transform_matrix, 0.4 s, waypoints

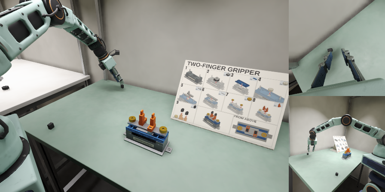R 635 452 79, 47 -5 -88, -10 -99 1, 40. Base. Camera 123 -346 460, 60 65 -47, 74 -67 1
matrix: 0.876 -0.100 0.471 0.635 -0.085 -0.995 -0.054 0.452 0.474 0.007 -0.881 0.079; gripper: 0.040
base: 0.000 0.000 0.000

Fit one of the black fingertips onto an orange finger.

matrix: 0.876 -0.020 0.483 0.653 -0.019 -1.000 -0.007 0.482 0.483 -0.003 -0.876 0.065
